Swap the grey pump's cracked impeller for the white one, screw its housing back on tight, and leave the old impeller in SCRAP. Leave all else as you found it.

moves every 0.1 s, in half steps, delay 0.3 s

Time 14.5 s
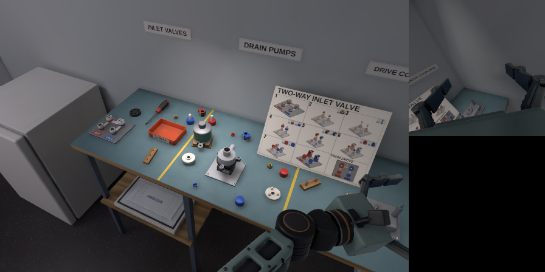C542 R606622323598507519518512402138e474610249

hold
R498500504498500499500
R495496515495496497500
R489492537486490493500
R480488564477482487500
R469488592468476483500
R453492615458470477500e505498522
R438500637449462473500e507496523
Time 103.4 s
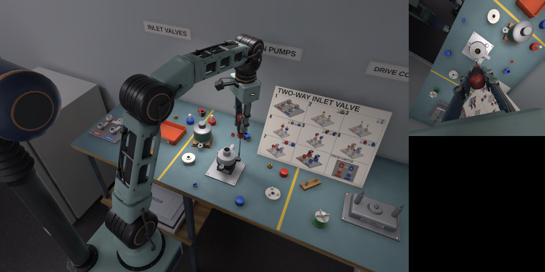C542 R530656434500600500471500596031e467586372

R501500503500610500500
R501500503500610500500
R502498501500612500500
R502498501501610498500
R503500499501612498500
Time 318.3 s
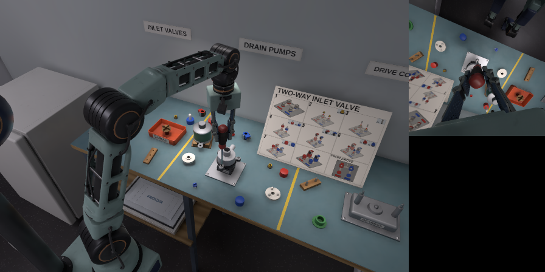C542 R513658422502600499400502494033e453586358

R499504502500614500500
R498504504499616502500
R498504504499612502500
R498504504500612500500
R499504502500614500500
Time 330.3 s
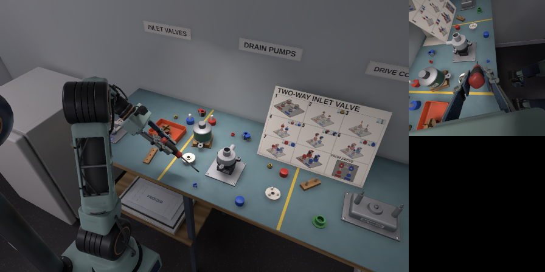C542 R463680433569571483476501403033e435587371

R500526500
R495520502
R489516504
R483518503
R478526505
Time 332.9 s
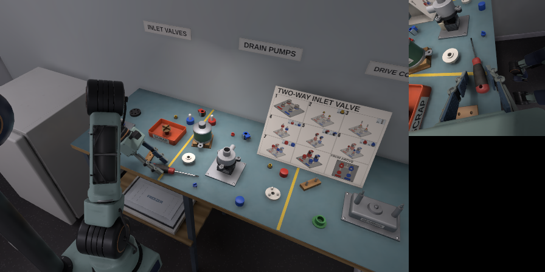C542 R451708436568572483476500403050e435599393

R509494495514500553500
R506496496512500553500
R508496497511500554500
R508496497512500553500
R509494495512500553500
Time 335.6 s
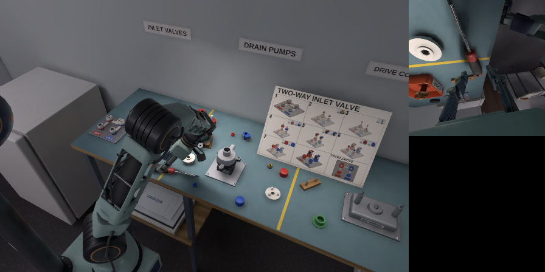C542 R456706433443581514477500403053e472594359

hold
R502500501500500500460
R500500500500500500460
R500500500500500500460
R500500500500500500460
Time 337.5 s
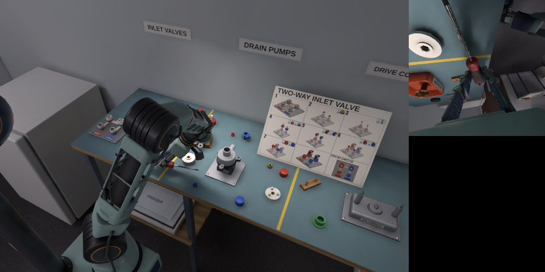C542 R455702435444581516474501403032e469592358

R482500625503562499500
R482500625503562499500
R484498625502562501500
R484498621501560498500
R484500621501560498500
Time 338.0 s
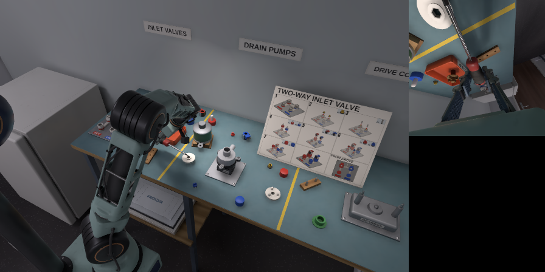C542 R451695462456581538435500424032e463591364

R482500616501556498500e445514569
R485500615501556498500e438522572
R484498617503558499500e427530578
R484498617503558499500e413542583
R484498621501560498500e398558593
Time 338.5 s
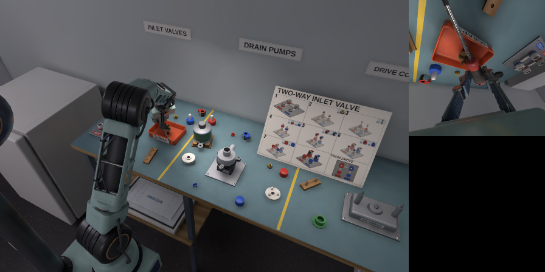C542 R446694494482581555405500468032e452594380

R483500623502560496500
R484510617504558497500
R484526601504550497500
R490544566504532497500
R495556529504514497500
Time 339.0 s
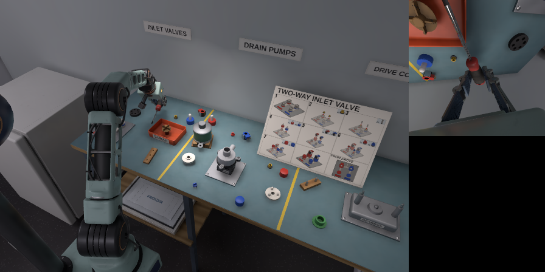C542 R443693526512582556402500521033e429608403

R499548506
R503522499
hold
hold
R500504500
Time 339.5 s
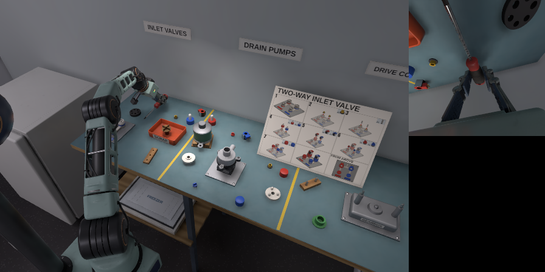C542 R440703541527580553411500545033e418628418

R500520500
R500536500
R500538500
R499526502500500500519
R500514500
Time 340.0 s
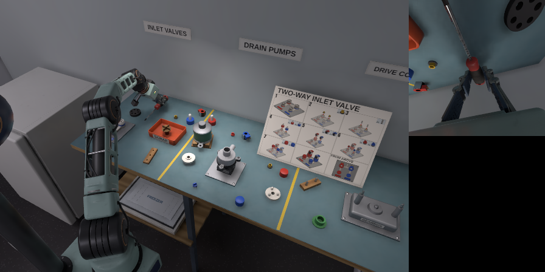C542 R440706541527580553411500545033e418629418

hold
hold
hold
hold
R498468499
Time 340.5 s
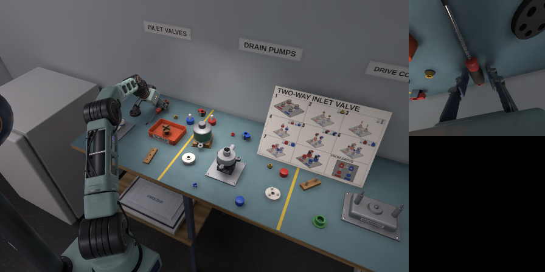C542 R440712541527580553411500545052e417632419

R499436497500500500518
R500412482
R500408464
R497408441
R497410423
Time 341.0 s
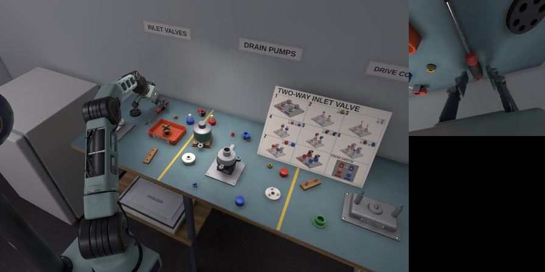C542 R440705540527580553411500545052e418629418

R498412417
R497416419
R498430430
R498448450
R499474475
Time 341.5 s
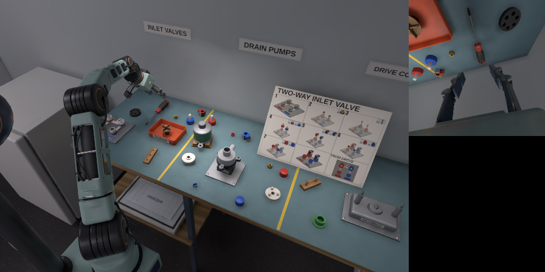C542 R439681524527580554411500545070e417607401

hold
R502502501
hold
hold
hold
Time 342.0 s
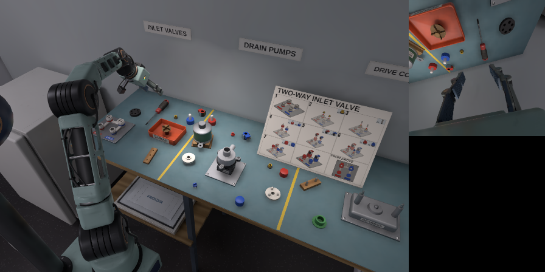C542 R439669513527580553411500545070e417597390

hold
hold
hold
hold
hold
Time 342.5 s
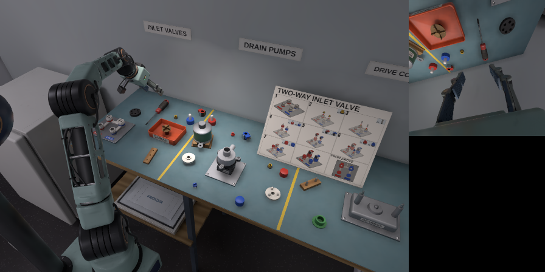C542 R439669513527580553411500546070e417597390

hold
hold
hold
hold
hold
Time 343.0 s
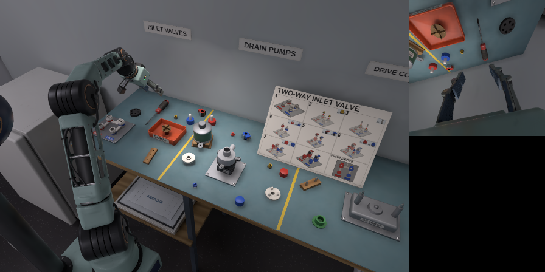C542 R439669513527580553411500546070e417597390

done
